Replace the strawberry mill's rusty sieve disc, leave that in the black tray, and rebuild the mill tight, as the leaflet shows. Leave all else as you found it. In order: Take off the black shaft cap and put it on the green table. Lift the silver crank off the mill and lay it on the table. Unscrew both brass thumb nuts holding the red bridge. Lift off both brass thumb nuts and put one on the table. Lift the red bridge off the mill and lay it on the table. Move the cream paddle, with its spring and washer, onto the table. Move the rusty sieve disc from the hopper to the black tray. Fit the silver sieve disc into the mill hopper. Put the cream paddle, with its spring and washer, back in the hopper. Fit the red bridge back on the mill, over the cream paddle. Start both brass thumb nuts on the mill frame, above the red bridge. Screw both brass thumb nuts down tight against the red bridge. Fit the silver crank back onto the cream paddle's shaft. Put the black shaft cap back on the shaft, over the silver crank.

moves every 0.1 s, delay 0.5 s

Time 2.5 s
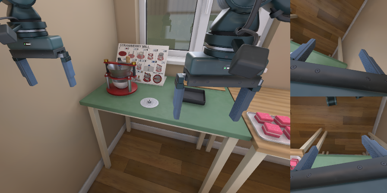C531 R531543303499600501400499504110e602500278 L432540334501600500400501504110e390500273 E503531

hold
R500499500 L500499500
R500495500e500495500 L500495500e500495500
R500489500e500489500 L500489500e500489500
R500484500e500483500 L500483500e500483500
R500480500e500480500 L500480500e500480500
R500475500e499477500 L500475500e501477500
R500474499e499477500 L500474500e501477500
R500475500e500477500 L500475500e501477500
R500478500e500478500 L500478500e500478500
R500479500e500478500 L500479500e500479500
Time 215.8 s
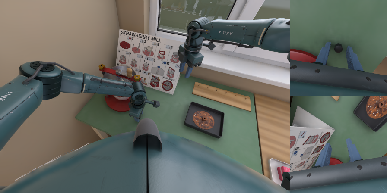C552 R546606369500600500541500409038e587532309 L492652333500600500465500406040e431560310 E501553

hold
hold
hold
hold
hold
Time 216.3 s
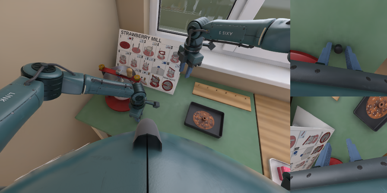C552 R546606369500600500541500409038e587532309 L492653333500600500465500406030e431560310 E501553

hold
L500485500
L500469500
L500455501
L499450501e488470505
L499445503499501500500e490466505
L497446505
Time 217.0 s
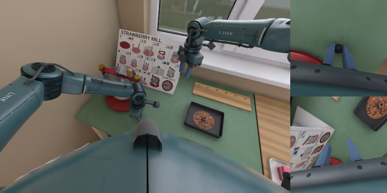C552 R546606369500600500541500409038e587532309 L492653333500600500465500406019e431560310 E501553

L494447509
L490449513
L487452518500501501500
Re500499500 L484455524e491475497
L480460529500501500500e492477497
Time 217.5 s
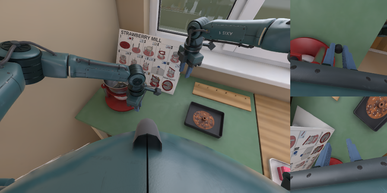C552 R546606369499600500541500409038e587532309 L491625335500600500464500407019e424544312 E501553

L478464533e493483497
L475470537
L472476540
L471488541500501501500
L472497540
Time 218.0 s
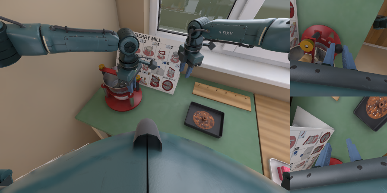C552 R546606369499600500541501409038e587531309 L483599345500600500463500407019e418531311 E501553

L480509530
L487516519
L494513508
hold
hold
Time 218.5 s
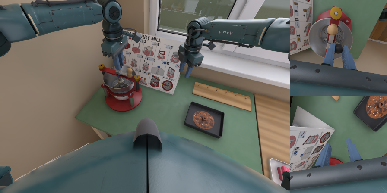C552 R546606369500600500541501409038e587531309 L470589364500600500462500408019e417528311 E501553

L500500500
hold
L501502500
L503503499
L504504498
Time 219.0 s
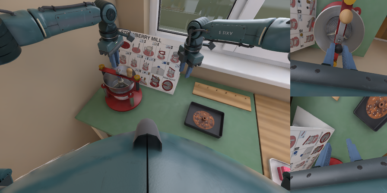C552 R546606369500600500541500409038e587531309 L466594370500600500462500408019e419532312 E501553

L503504498
L502504499
L502504499
L502505499
L501506500
L500506500
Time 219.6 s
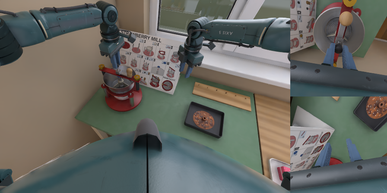C552 R546606369500600500541500409038e587531309 L467595370500600500462500408019e420532312 E501553

L500505500
L500505500
L500505500e502499500
L500505500
L500505500
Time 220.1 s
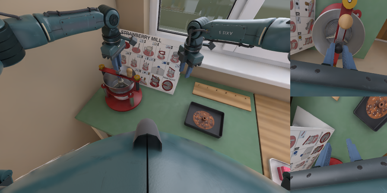C552 R546606369500600500541500409038e587531309 L467598370500600500462500408019e420533312 E501553

L500506500
L500507500
L500509500
L499510500
L499510500
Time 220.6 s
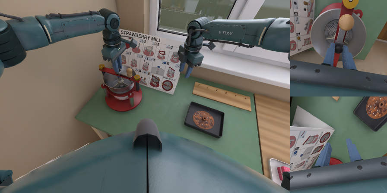C552 R546606369500600500541500409038e587531309 L467600370500600500462500408019e420534312 E501553

hold
hold
L499507500
L499504500
L499500500
L499498500
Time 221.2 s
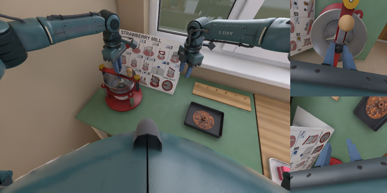C552 R546606370499600501541501409038e587531309 L468601370500600501462501408019e421535313 E501553

L499497500
hold
L500498500500500500500
hold
L500500500
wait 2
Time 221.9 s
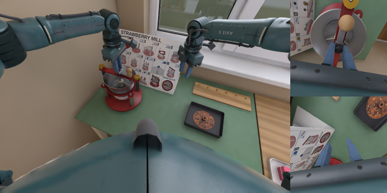C552 R546606369500600500541500409038e587531309 L467600370500600500462500408019e420534312 E501553

hold
L500500500500500500514
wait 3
L500499499500500500527
L500490499
L501477498
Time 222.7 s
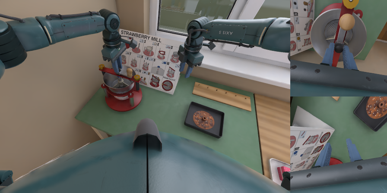C552 R546606369500600500541500409038e587531309 L467600370500600500462500408031e420534312 E501553

L506468491
L512467481
L516467475
L517470473e495481496
L514476477
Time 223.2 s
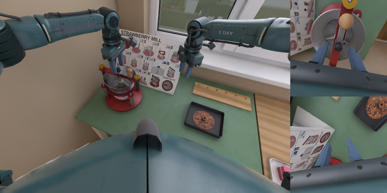C552 R546606369500600500541500409038e587531309 L468597369500600500462500408055e420534312 E501553

L511483482
L507491489
L503497496
hold
hold
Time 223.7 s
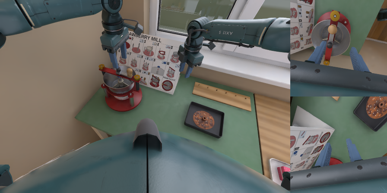C552 R546606369500600500541500409038e587531309 L474581359500600501462501408060e417525310 E501553

L500500500
hold
hold
hold
hold
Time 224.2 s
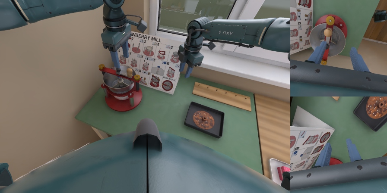C552 R546606369500600500541500409038e587531309 L477577355500600500462500408060e417522310 E501553

hold
hold
hold
hold
hold
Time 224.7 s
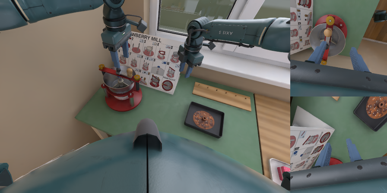C552 R546606369500600500541500409038e587531309 L477577355500600500462500408060e417522310 E501553

hold
hold
hold
hold
hold
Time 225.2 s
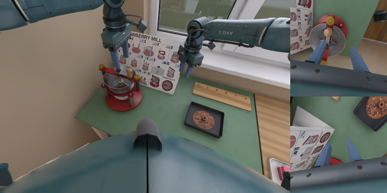C552 R546606369500600500541500409038e587531309 L477577355500600500462500408060e417522310 E501553

done
